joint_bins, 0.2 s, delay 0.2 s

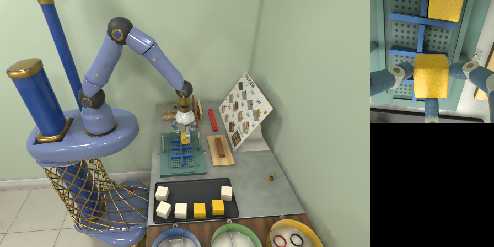R joints 10 28 2 115 -1 37 15, 472 -56 126, 0 1 -100, 92 -38 0, 46, tips 0 -33 146, 26 15 146, -26 14 146. Torso joints 575. Base. Camera 420 -879 817, 5 80 -60, 100 -8 -2

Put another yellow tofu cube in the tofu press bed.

127 133 128 127 129 125 131 57 128 128 128 128 128 128 128 128 128 128 128 128 128
